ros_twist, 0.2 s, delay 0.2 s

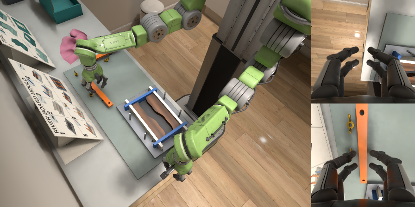R 580 -283 884, 0 0 -100, -100 -7 0, 31, tips 18 -23 147, 18 23 147, -18 23 147, -18 -23 147. L 549 269 947, 0 0 -100, 8 -100 0, 20, tips 19 18 147, 18 -18 147, -18 -18 146, -18 17 146. Base. Camera 794 357 1789, -37 -37 -85, -78 62 7

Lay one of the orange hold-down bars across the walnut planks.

right_twist: {linear: {x: 0.001, y: 0.003, z: -0.035}, angular: {x: 0.00, y: 0.00, z: 0.00}}
right_gripper: {position: 0.031}
right_thumb: {thumb_x: 0.000, thumb_y: 0.000, thumb_z: 0.000}
right_index: {index_x: 0.000, index_y: 0.000, index_z: 0.000}
right_middle: {middle_x: 0.000, middle_y: 0.000, middle_z: 0.000}
right_ring: {ring_x: 0.000, ring_y: 0.000, ring_z: 0.000}
left_twist: {linear: {x: 0.000, y: 0.000, z: 0.000}, angular: {x: 0.00, y: 0.00, z: 0.00}}
left_gripper: {position: 0.020}
left_thumb: {thumb_x: 0.000, thumb_y: 0.000, thumb_z: 0.000}
left_index: {index_x: 0.000, index_y: 0.000, index_z: 0.000}
left_middle: {middle_x: 0.000, middle_y: 0.000, middle_z: 0.000}
left_ring: {ring_x: 0.000, ring_y: 0.000, ring_z: 0.000}
cmd_vel: {linear: {x: 0.000, y: 0.000}, angular: {z: 0.00}}
